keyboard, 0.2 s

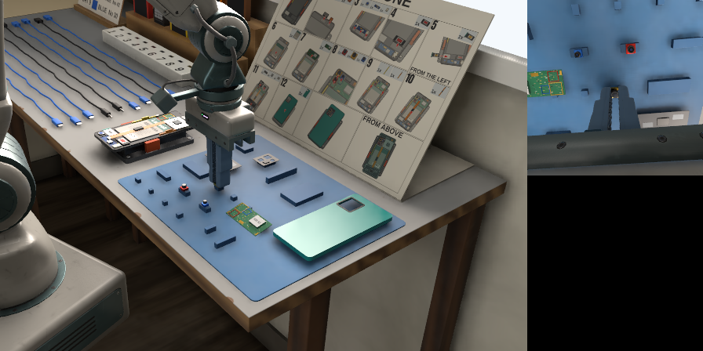R -51 485 825, 0 100 0, -63 0 78, 9. Camera 509, 2 50 86, 100 -3 0

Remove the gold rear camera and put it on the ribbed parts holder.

> z14
